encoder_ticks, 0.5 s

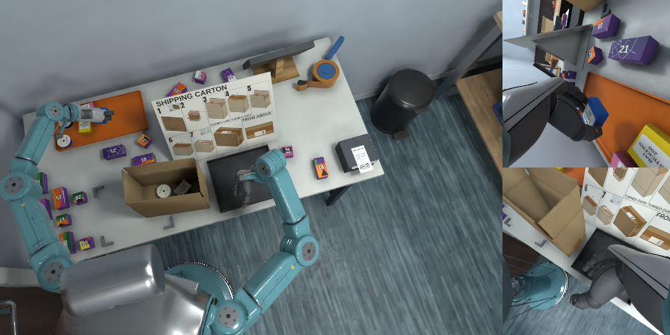R joints 78 34 -44 89 93 -113 30, 457 -170 983, -72 4 -69, 60 54 -59, 53, tips 15 13 124, 21 81 125, 4 81 125. L joints 94 55 -91 51 126 -55 -103, 657 448 880, 43 18 -88, -26 96 7, 42, tips 15 -14 124, 21 -71 125, 4 -71 126. Torso joints 232. Base. Camera 200 -288 2226, 28 8 -96, 26 -97 -1
2930,2430,1548,3065,3111,760,2392,53,15,13,124,21,81,125,4,81,125,3119,2671,1009,2628,3484,1421,882,42,15,-14,124,21,-71,125,4,-71,126,232,0,0,2048

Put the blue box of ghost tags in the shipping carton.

2930,2430,1548,3066,3110,760,2392,53,15,13,124,21,81,125,4,81,125,3327,2686,908,2889,3333,1309,1157,26,15,-28,122,21,-61,123,4,-64,124,232,0,0,2048
